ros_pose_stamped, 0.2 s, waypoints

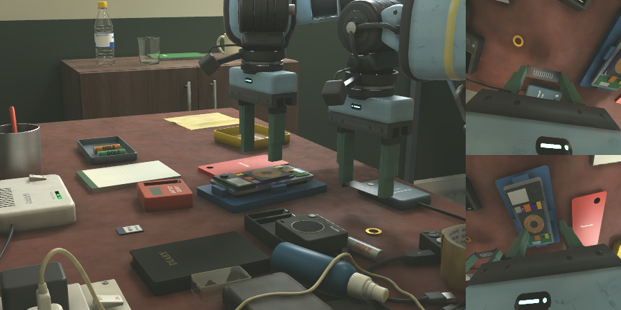R 558 -2 65, 1 0 -100, 19 -98 0, 61. L 475 156 47, 0 0 -100, 19 -98 0, 65. Camera 954 828 300, -37 -89 -26, -92 39 0
right_pose: {position: {x: 0.5579, y: -0.0022, z: 0.0654}, orientation: {x: 0.995, y: 0.095, z: 0.003, w: 0.001}}
right_gripper: {position: 0.0610}
left_pose: {position: {x: 0.4749, y: 0.1560, z: 0.0468}, orientation: {x: 0.996, y: 0.094, z: 0.001, w: 0.000}}
left_gripper: {position: 0.0650}

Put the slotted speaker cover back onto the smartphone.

right_pose: {position: {x: 0.5573, y: -0.0526, z: 0.0729}, orientation: {x: 0.996, y: 0.095, z: 0.001, w: 0.002}}
left_pose: {position: {x: 0.4857, y: 0.1082, z: 0.0614}, orientation: {x: 0.996, y: 0.093, z: 0.001, w: -0.001}}
left_gripper: {position: 0.0590}
